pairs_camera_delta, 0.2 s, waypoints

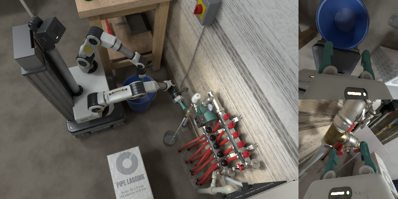R 248 57 1371, 53 80 -26, -39 -4 -92, 56. L -58 -156 1451, -4 43 90, 31 86 -39, 72. Camera 1705, 4 -43 -90

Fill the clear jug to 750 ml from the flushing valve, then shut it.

R: position x=+0 y=+0 z=-4 rotation rx=-0.7 ry=+0.8 rz=+0.2 grip=-10 | L: position x=+0 y=+0 z=+0 rotation rx=+0.0 ry=+0.1 rz=-0.1
